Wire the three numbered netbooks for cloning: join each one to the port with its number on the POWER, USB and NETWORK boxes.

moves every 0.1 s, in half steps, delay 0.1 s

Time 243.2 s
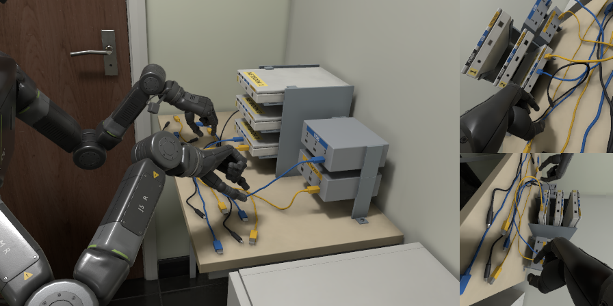C527 R511617435578562491517493598012t515527625i515566625m506543574r490540566l479539559e448617348 L488628532524595521403522510011t515472624i515435626m507456575r490459566l478461560e402643530

L525498493465470512500e533472505
L525506493468470511500e525476508
L524516488470474509500e515482511
L519528486481482505500e500490515
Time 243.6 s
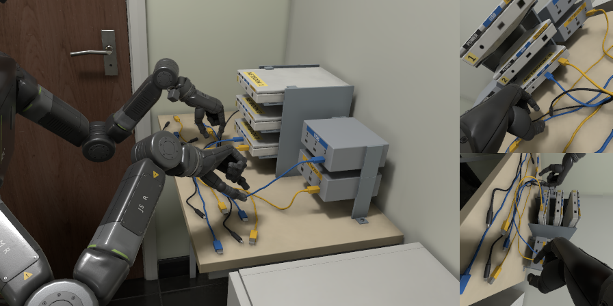C527 R511617435578562491517493598012t515527625i515566625m506543574r490540566l479539559e448617348 L493629529513599502402513485011t515472624i515435626m507456575r490459566l478461560e407638531

L514532486e493502508
L507528488
L503516493
L502506496
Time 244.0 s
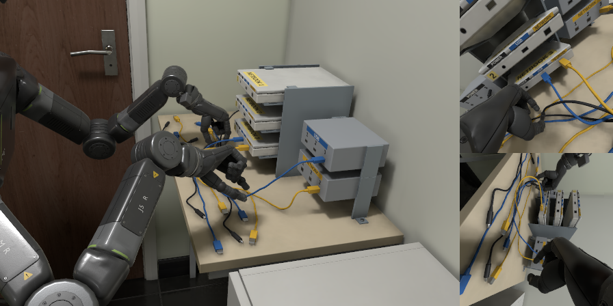C527 R511617435578562491517493598012t515527625i515566625m506543574r490540566l479539559e448617348 L496635527511599496403510479011t515472624i515435626m507456575r490459566l478461560e406638532

L498502499
hold
hold
hold
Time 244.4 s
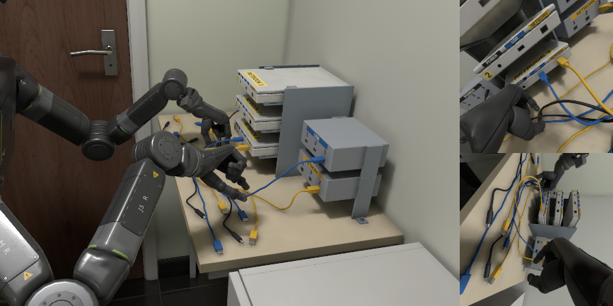C527 R511617435578562491517493598012t515527625i515566625m506543574r490540566l479539559e448617348 L496636526512599497403511479011t515472624i515435626m507456575r490459566l478461560e406639532

hold
hold
L497498501
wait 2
L497500501
L497502503t500497500i500504500
L497502503t501495500i501506500
L497500501i501506500
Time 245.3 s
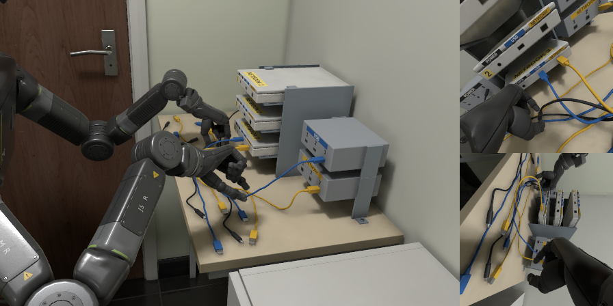C527 R511617435578562491517493598012t515527625i515566625m506543574r490540566l479539559e448617348 L496637527512599497403511479008t515470624i515438626m507456575r490459566l478461560e405639532

Lt500496500i501506500
Lt500496500i501506500
Li501506500
Lt500500499i500503499
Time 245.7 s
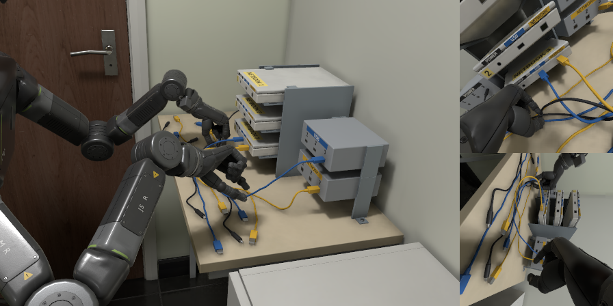C527 R511617435578562491517493598012t515527625i515566625m506543574r490540566l479539559e448617348 L496637527512599497403511479002t515466625i516444627m507456575r490459566l478461560e405639532

Lt500496498i500506497m500501499r500500499l501500499
Lt501492497i501508496m500500497r500500497l501500497
Lt501491498
Li501507498m500500497r500500497
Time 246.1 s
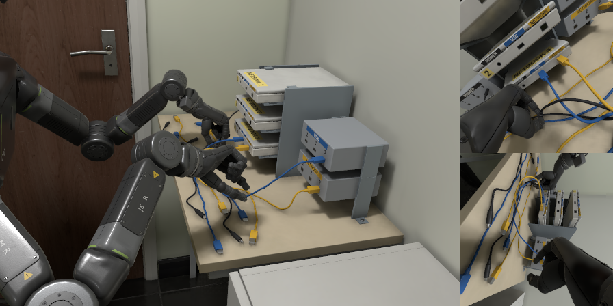C527 R511617435578562491517493598012t515527625i515566625m506543574r490540566l479539559e448617348 L496637527512599497403511479001t515466624i516445625m507456572r490459563l479461557e405639532

Lm500500497r500500497l500500498
Lm500500497l500500498
Lm500500497r500500497l500500498
L498492499t501492498i502509497m500500497r500500497l501499498
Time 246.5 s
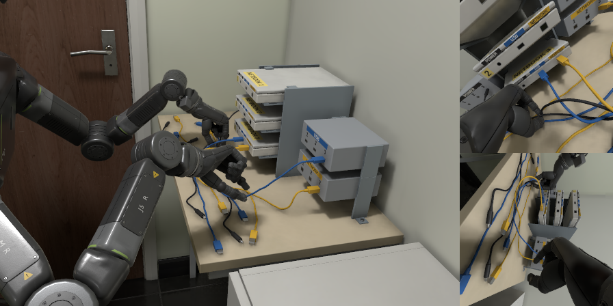C527 R511617435578562491517493598012t515527625i515566625m506543574r490540566l479539559e448617348 L496637527512599497403511479000t515466624i516445626m507456569r490459560l479461555e405639532

L496482498500502500500t501491497i502510496m500500497l501499498
L494474498506510496500t501490497m500500497r500499497l500499498
L493472497516522492500m500500497l500500498
L490474494523534486500i501510497m500500497l500499498
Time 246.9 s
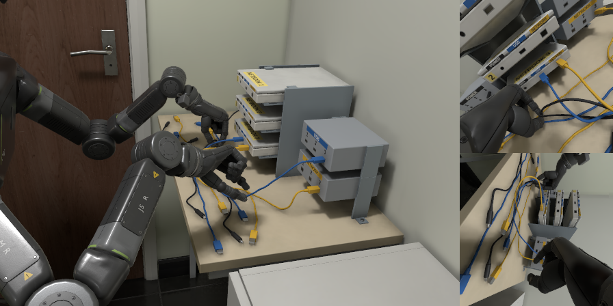C527 R511617435578562491517493598012t515527625i515566625m506543574r490540566l479539559e448617348 L495633526514599500402514487000t515465624i517445625m507456565r490459557l479459552e405638533

L489478491526540485500
L486482492528542484500m500499498r499499499l500499499
L486484492528542484500
L484486491528542484500
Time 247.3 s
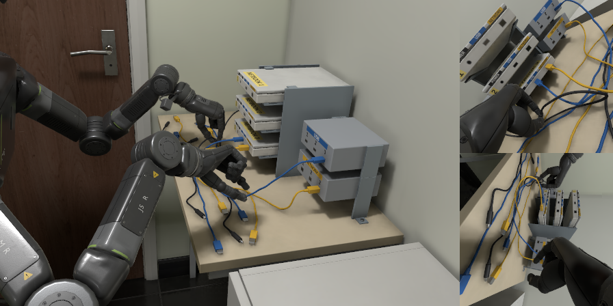C527 R511617435578562491517493598012t515527625i515566625m506543574r490540566l479539559e448617348 L494629525527595514405524518000t515465624i516445626m507455563r490458556l478458551e400638539

L486486492528542484500
L486486492528542484500
L486488492527542483500
L486488492527542483500
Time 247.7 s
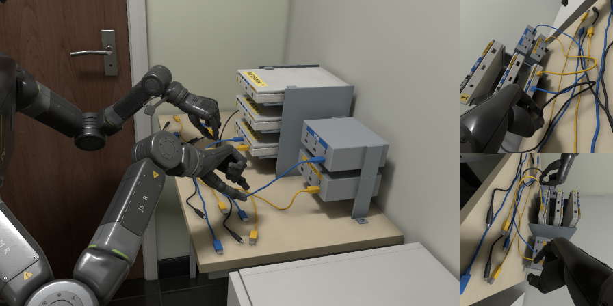C527 R511617435578562491517493598012t515527625i515566625m506543574r490540566l479539559e448617348 L492626524543588522418528550000t515465624i516445626m507455562r490458556l478458551e394637546

L489486495528542485500
L493484497528542485500
L496484498528542484500
L502486501528542484500
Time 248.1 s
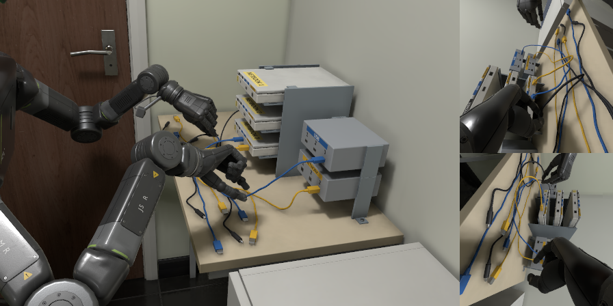C527 R511617436578562491517493598012t515527625i515566625m506543574r490540566l479539559e448617348 L491624523559578523439523576000t515465624i516445626m507455562r490458556l478458551e390634552

L508490506528542484500
L514494508526540485500
L517498507523536486500
L521500506517528490500
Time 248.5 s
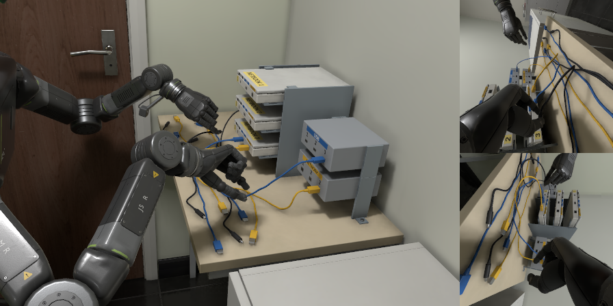C527 R511617436578562491517493598012t515527625i515566625m506543574r490540566l479539559e448617348 L494622524572567519465513593000t515465624i516445626m507455562r490458556l478458551e389629557

L530502510511516494500
L531500508
L522500505
L512498503
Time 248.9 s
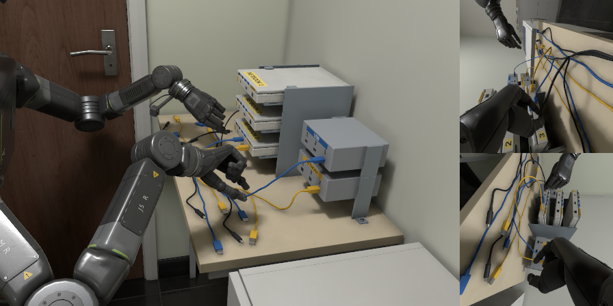C527 R511617436578562491517493598012t515527625i515566625m506543574r490540566l479539559e448617348 L500623525575564516472509596000t515465624i516445626m507455562r490458556l478458551e393628556

hold
hold
hold
L502498501502502496500t501489497i502512496r500499500
L504498500502504494500t501488496i502512495
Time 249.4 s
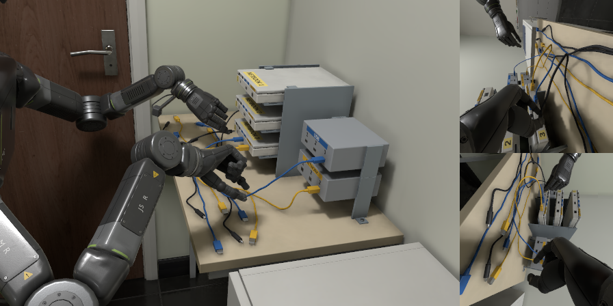C527 R511617436578562491517493598012t515527625i515566625m506543574r490540566l479539559e448617348 L501623526575564517472509595000t515465624i516445626m507455562r490458556l478458551e394628556

L504498500500504494500
L503496499500504494500
L503498499
L504498500
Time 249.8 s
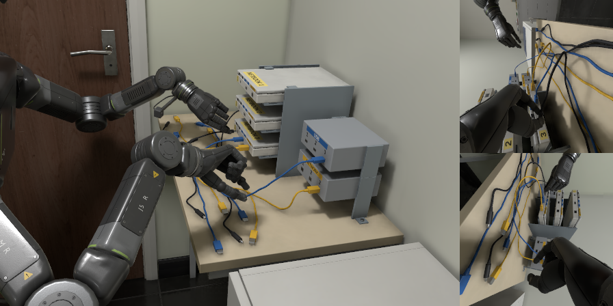C527 R511617436578562491517493598012t515527625i515566625m506543574r490540566l479539559e448617348 L502622526578560515475509596000t515465624i516445625m507455562r490457556l478458551e393628556

hold
L504496502
hold
L504498502
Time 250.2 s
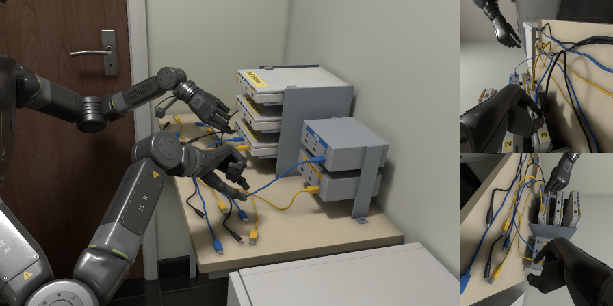C527 R511617436578562491517493598012t515527625i515566625m506543574r490540566l479539559e448617348 L503622526578560515475509596000t515465624i516445625m507455562r490457556l478458551e394628555

hold
L504498502
hold
hold
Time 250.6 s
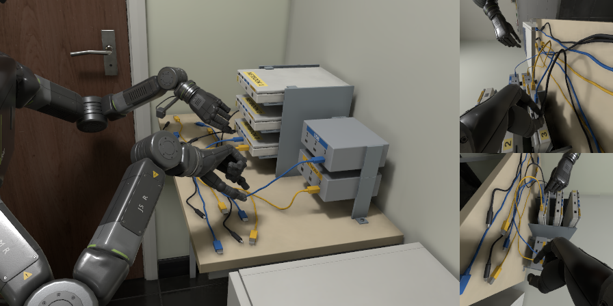C527 R511617436578562491517493598012t515527625i515566625m506543574r490540566l479539559e448617348 L504622526578560515475509596000t516465624i516445625m507455562r490457556l478458551e395628555

hold
L501500503t500487496i503514495
L503500503t500486496
L505500504
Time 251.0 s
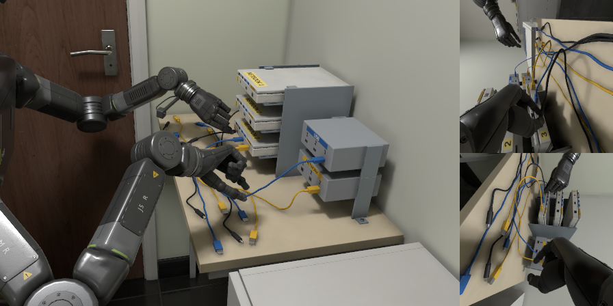C527 R511617436578562491517493598012t515527625i515566625m506543574r490540566l479539559e448617348 L504623526578560515475509596000t516465624i518445626m507455562r490457556l478458551e395628555

Li501515494
L506498502
hold
L503498503
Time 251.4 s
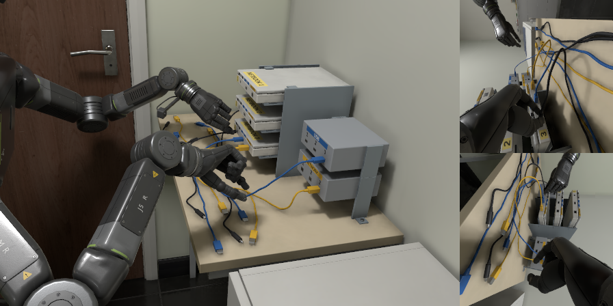C527 R511617436578562491517493598012t515527625i515566625m506543574r490540566l479539559e449617348 L504623526578561515475509596000t516465624i516445626m507455562r490457556l478458551e395628555

hold
L501498503
L499498502
hold
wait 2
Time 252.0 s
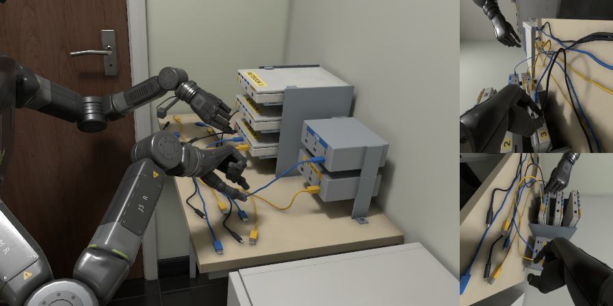C527 R511617436578562491517493598012t515527625i515566625m506543574r490540566l479539559e449617348 L504623526578560515475509596000t516465624i516445626m507455562r490457556l478458551e395628555

L503498503
L505498504
L505498504
Lt499490497i502511496
L505500504t500497499i501504499
Lt500501500i500499500
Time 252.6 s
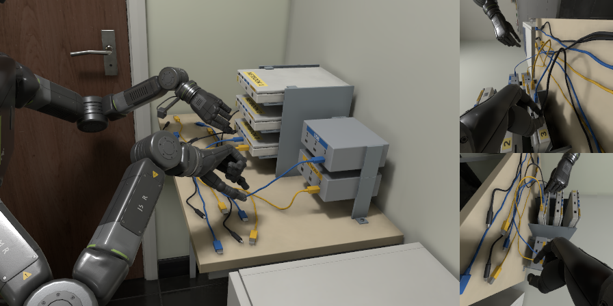C527 R511617435578561491517493598012t515527625i515566625m506543574r490540566l479539559e449617348 L504623526578561515475509596000t516465624i516445626m507455562r490457556l478458551e395628555

Lt500501500i500499500
Lt500502500i500498500
Lt500502500i500498500
Lt500504500i499496500
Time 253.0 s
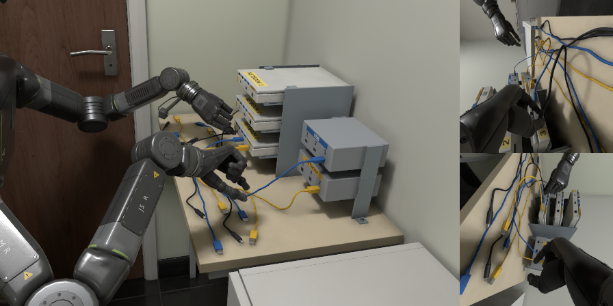C527 R511617436578562491517493598012t515527625i515566625m506543574r490540566l479539559e449617348 L505623526578560515475509596004t516467624i516443626m507455562r490457556l478458551e395628555

Lt500503500i499497499
Lt500501500i499496500m500500502r500501501l500501501
Lt499499500r500502504l501502503
Li500498500m500501507r500501504l500502505
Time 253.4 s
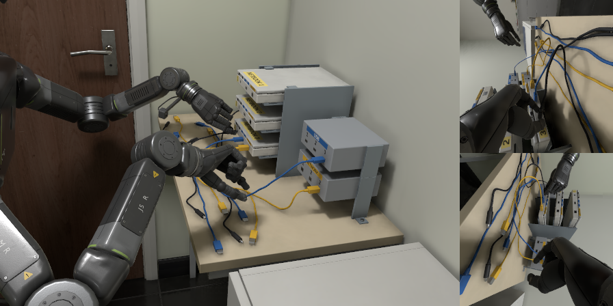C527 R511617436578562491517493598012t515527625i515566625m506543574r490540566l479539559e449617348 L505623526578560515475509596008t516469624i515438626m507455564r490458557l478459552e395628555

L496500500m500503506r500501507l500501503
L492502499m499501507l500500502
L489502500m499499504r500501505l501500502
L491502501m500499504r500500502
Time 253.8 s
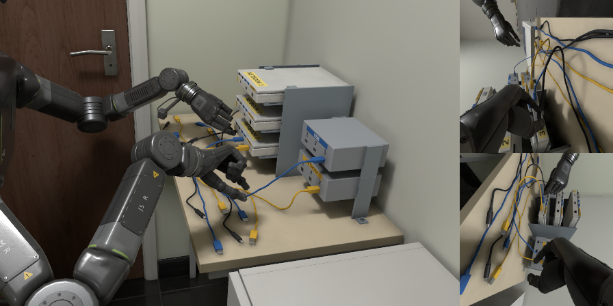C527 R511617436578562491517493598012t515527625i515566625m506543574r490540566l479539559e448617348 L504624526578560515475509596007t515469624i516438625m506457571r490460564l478461556e394628555

Lr500500502
Lm500500502l500500502
hold
Ll500500502
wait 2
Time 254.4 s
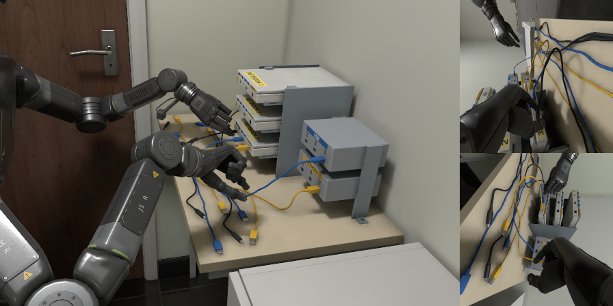C527 R511617436578562491517493598012t515527625i515566625m506543574r490540566l479539559e448617348 L504624527578560515475509596007t515469624i516437625m506456574r490460566l479461559e394628555

L497496497
L496494494
L495492491
L496492494
hold
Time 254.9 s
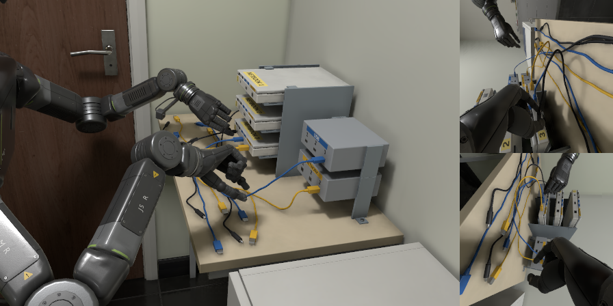C527 R511617436578562491517493598012t515527625i515566625m506543574r490540566l479539559e448617348 L503623525578560515475509596007t515469624i516437625m506456574r490460566l479461559e394628555

hold
Lt500497500i500502500
Lt500495500i500505500
hold
Lt499496500i500505500
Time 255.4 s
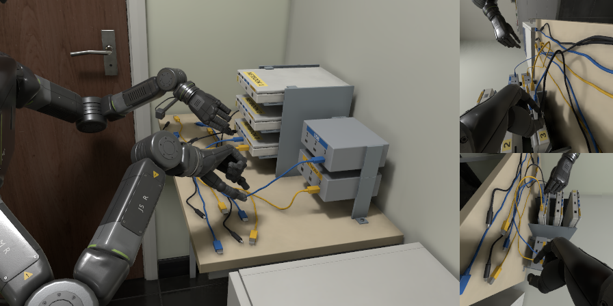C527 R511617436578562491517493598012t515527625i515566625m506543574r490540566l479539559e448617348 L503623525578560515475509596002t515465624i516441626m506456574r490460566l479461559e394628555

Lt500501500
Lt500495498i501506498r500500499
Lt501488496i502511496m500500497r500500497l500500498
Lt502483494i503514494l501500497
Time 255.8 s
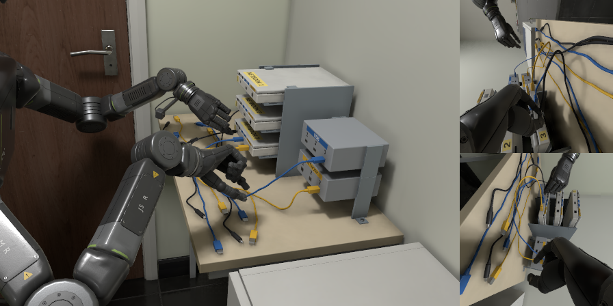C527 R511617436578562491517493598012t515527625i515566625m506543574r490540566l479539559e448617348 L503623525578560515475509596000t515465624i516443625m506456574r490460565l479461559e394628555

Lm500500497r500500497
L497498501i502514495m500500497r500500497l501499498
L497498501m500500497r500500497l501500498
L499498502m500500497r500500497l500500498
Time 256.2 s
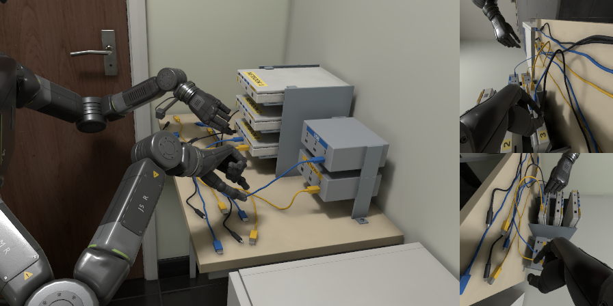C527 R511617436578562491517493598012t515527625i515566625m506543574r490540566l479539559e448617348 L503623526578560515475509596000t515463624i516443625m506456569r490460562l479460556e394628555

L498498504
Lm500500497r500499497l500500498
L499498502
Li503515494m500500497r500499497l500499498
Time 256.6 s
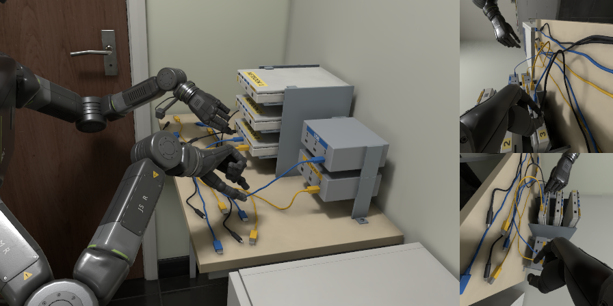C527 R511617435578562491517493598012t515527625i515566625m506543574r490540566l479539559e448617348 L503623526578560515475509596000t515463624i516443625m506456566r490459558l479460553e394628555

hold
Lm500500497r500499498l500499499
Lt502481493i502518492m500499498l500499499
L501500503r499499499
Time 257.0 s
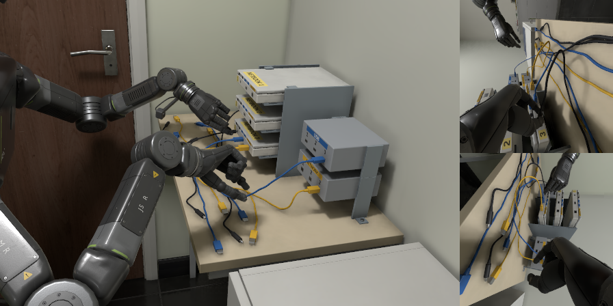C527 R511617435578562491517493598012t515527625i515566625m506543574r490540566l479539559e448617348 L503623526578560515475509596000t515463624i516444625m506455563r490458556l478459552e394628555

L505500504t503480492r499499499l500499499
L508500506
L510498506
L512498507
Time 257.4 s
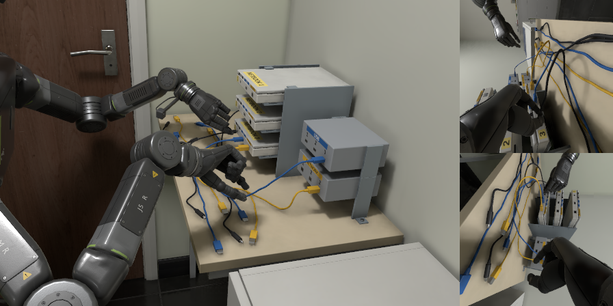C527 R511617435578561491517493598012t515527625i515566625m506543574r490540566l479539559e448617348 L504623526578560515475509596000t517463624i516444625m506455563r490457556l478458551e394628555

L513498510
L513500510
L513500510t499482493i503519492
hold
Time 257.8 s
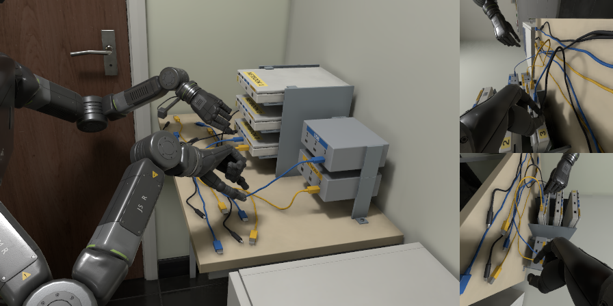C527 R511617435578561491517493598012t515527625i515566625m506543574r490540566l479539559e448617348 L504623526578561514475509597000t519462623i516443625m506455563r490457556l478458551e395628555

hold
hold
L509500510t498481492i504521491
L506498511t498480492
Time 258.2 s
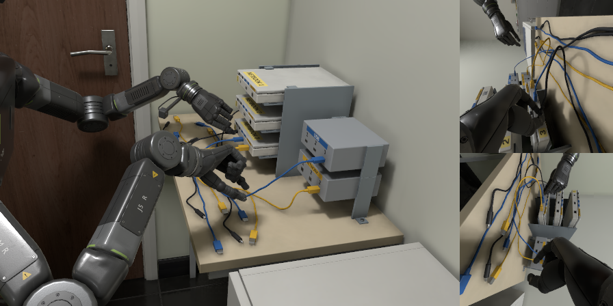C527 R511617435578561491517493598012t515527625i515566625m506543574r490540566l479539559e449617348 L505623527578560514475509596000t518462623i516443625m506455563r490457556l478458551e396627555

hold
L506498511
L507500509
hold
L507500509
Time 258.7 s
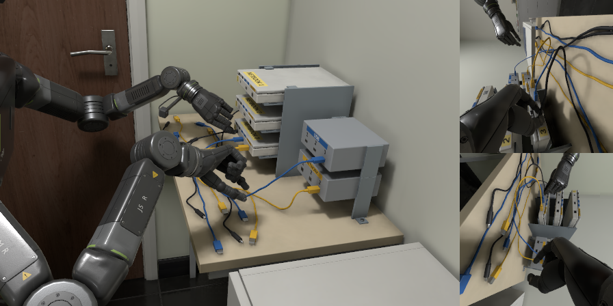C527 R511617435578561491517493598012t515527625i515566625m506543574r490540566l479539559e449617348 L505623527578561514476509597000t518462623i517443625m506455563r490457556l478458551e396627555

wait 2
R500500500500504500500 L504498506t498490497i501512496
R502502501500508500500 L501496503t500501500i500501500
R503506503500516500500 Li500499500
R504510502500524500500 L498496504t500501500i500498500
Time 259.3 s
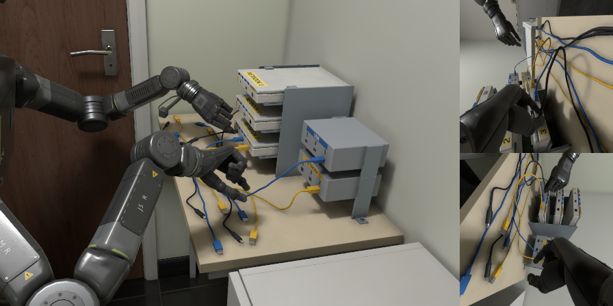C527 R512618435578562487523493597012t515527625i515566625m506543574r490540566l479539559e449618350 L505623527578560515475509596001t518464624i516441626m506455563r490457556l478458551e396627555

R504512502500530500500 Lt500502500i500498500
R502510501500532500500 L493496501t500503500i500498500
R502508501500534500500 L487488501t500503500i500498499e496502498
R504506502498534499500 L477480504500498500500i500498499e490502504
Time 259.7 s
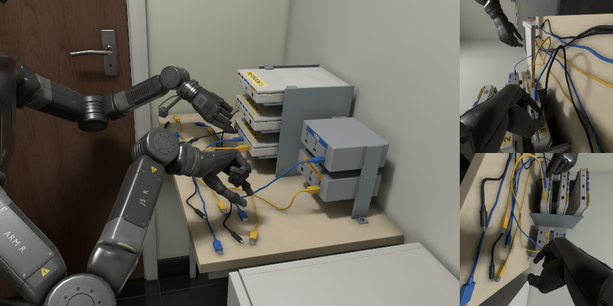C527 R513621435573562471543493590012t515527625i515566625m506543574r490540566l479539559e451623358 L505622528578560515475509596005t518466624i516438626m506455563r490457556l478458551e395627555

R504506502498534499500 L465476522500492500500
R504508502500534500500 L458480543500482500500t499502500m500502503r500500503l500501503
R504506502500532500500 L465488548499466502500t498502500i499499500m500501503r500501503
R504506502500532500500 L475494540499454502500t498504501i499499501m500501507r500502507l501502506
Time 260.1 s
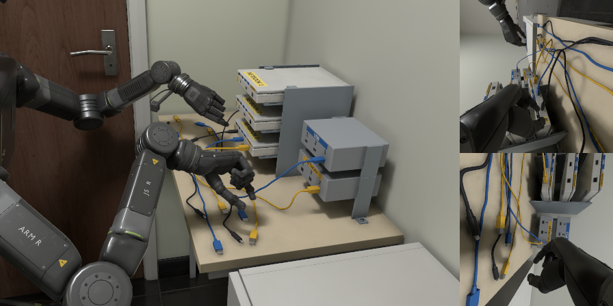C527 R513622435564562454562493578012t515527625i515566625m506543574r490540566l479539559e454626369 L497619535576561524463509592007t517468624i516437625m506456565r490458558l478459553e388627559

R504506502500534500500 L485500533502448501500t498503501r500501504l501501503
R504508500500534500500 L488500530502446501500l500500503
R504506500498532499500 L489502526500446500500m500500502r500500502l500500502
R506506500498532499500 L490502524500446500500m500500502e521528465
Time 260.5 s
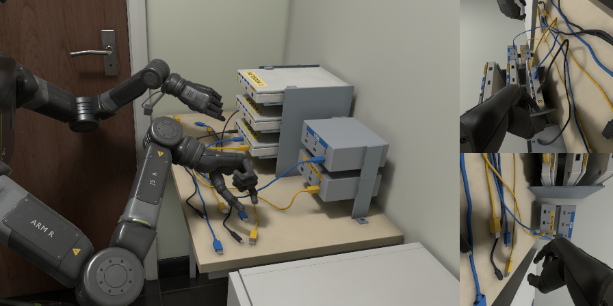C527 R514624434552562441579493561012t515527625i515566625m506543574r490540566l479539559e456627379 L494619542562561550432509573010t515471625i515436626m506456570r490459562l478460557e388631557

R506506500500534500500 L492504525500448500500m500500502r500500502
R505508498500534500500 L493506523500448500500m500500502r500500502l501500501
R505506498500532500500 L495506524502446501500m500500502r500500502
R505508498500532500500 L495506524502446501500m500500502
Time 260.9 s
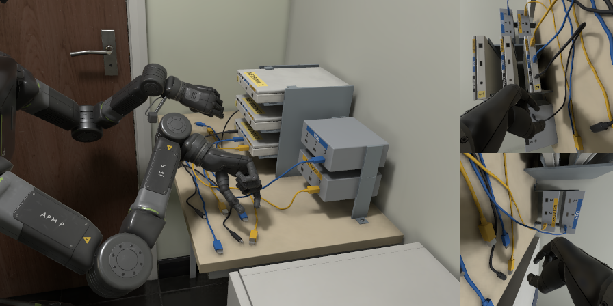C527 R515626434537562430591493542012t515527625i515566625m506543574r490540566l479539559e457626388 L492621548540562568411509544010t515471625i515436626m507457573r490459565l478460559e393635549

R507508499500534500500 L496508526502446501500r500501501l500501501
R507508499501534498500e499498549 L496512526500446500500
R509506499501532498500e483518562 L497512529502446501500
R508510497500532500500e473528571 L497514529502448501500
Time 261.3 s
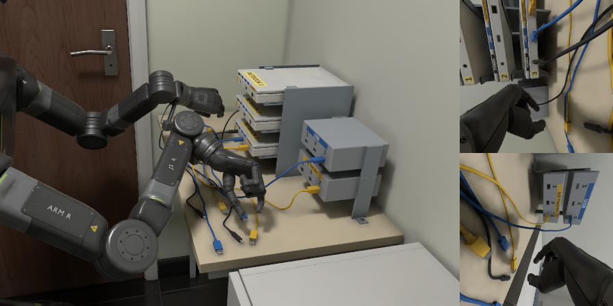C527 R516628434520562424598492519012t515527625i515566625m506543574r490540566l479539559e457627398 L491624554512562578401508508010t515471625i515436626m507457574r490460566l478461559e400636542

R506512496499532502500e473522571 L497518533502448501500
R506512496498530499500e480510559 L497522533500452500500
R509516495498522499500e489504539 L497530529499462502500
R509522493498514499500e492502519 L495536524500476500500
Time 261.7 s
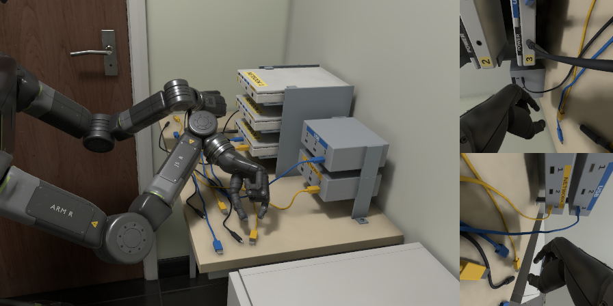C527 R517631433504562421600493499012t515527625i515566625m506543574r490540566l479539559e453630410 L489629561486562577403508476010t515471625i515436626m507457574r490460566l478461560e406635536

R507518494e498502506 L496532516502488501500
R504512495 L497522507
L498510499
R501502498 L499502497
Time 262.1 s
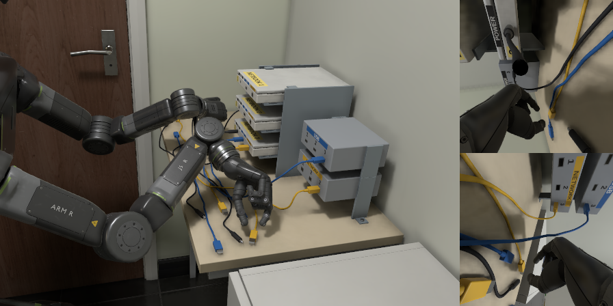C527 R518634432502561421600493497012t515527625i515566625m506543574r490540566l479539559e452631410 L489634563481561577405507471010t515471625i515436626m507457574r490460566l478461560e406637536

L499498497
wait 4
R499498497
L499496497
R500498496
hold
hold
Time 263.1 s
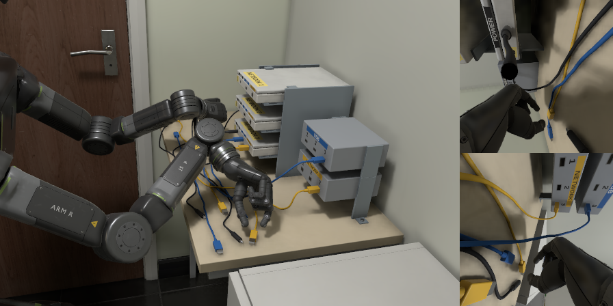C527 R519634432502561421600493497012t515527625i515566625m506543574r490540566l479539559e452631410 L489634563481561577405507471010t515471625i515436626m507457574r490460566l478461560e406637536

hold
R498500499 L498502499
R498502499 L498508499
R498506499 L498518499500498500500
R499508497 L500524500
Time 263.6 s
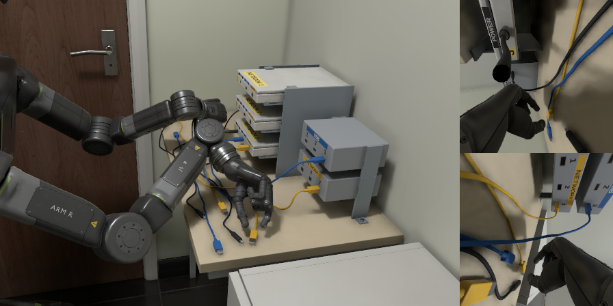C527 R519635432502561421600493497012t515527625i515566625m506543574r490540566l479539559e452631410 L489635563481561577405507471010t515471625i515436626m507457574r490460566l478461560e405637535

R499510497 L500522500
R499510497 L498514499
R499510497 L494504498500498500500
R498510499 L491498496500496500500
